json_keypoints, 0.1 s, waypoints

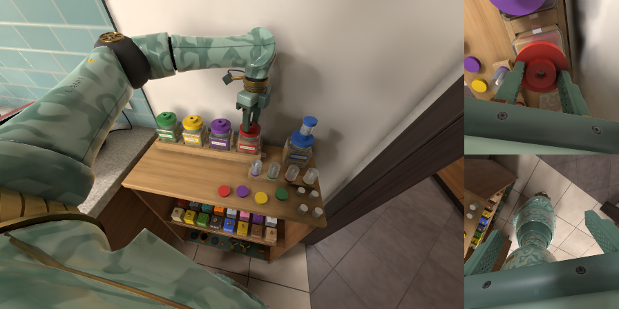R 299 -340 323, 0 -1 -100, -49 -87 1, 110. L 554 175 145, -1 0 -100, 98 -19 -1, 46. Base. Head 27 48. Camera 148 36 463, 59 31 -74, 46 -89 0
{"right": {"points": [299.2, -338.4, 443.4, 330.9, -283.0, 322.8, 267.8, -396.7, 324.0]}, "left": {"points": [554.7, 174.9, 264.8, 586.1, 169.2, 144.6, 521.7, 181.4, 145.1]}, "base": [0.0, 0.0, 0.000], "head": [0.477, 0.838]}

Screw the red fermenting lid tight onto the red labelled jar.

{"right": {"points": [299.1, -337.8, 443.5, 330.4, -282.2, 322.9, 268.2, -396.4, 324.2]}, "left": {"points": [553.8, 175.5, 264.8, 577.9, 171.0, 144.7, 528.3, 180.7, 145.0]}, "base": [-0.2, 0.2, 0.000], "head": [0.476, 0.838]}
